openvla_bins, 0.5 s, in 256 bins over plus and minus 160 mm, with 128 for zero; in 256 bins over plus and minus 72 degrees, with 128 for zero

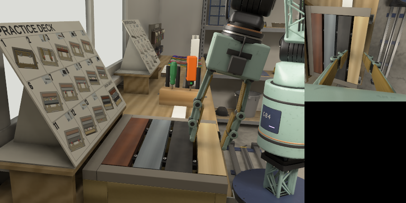R 143 83 719, -23 93 30, 96 26 -7, 65. Base. Camera 388, 3 -96 -28

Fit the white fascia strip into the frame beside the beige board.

130 100 143 128 128 127 93 128 128 128
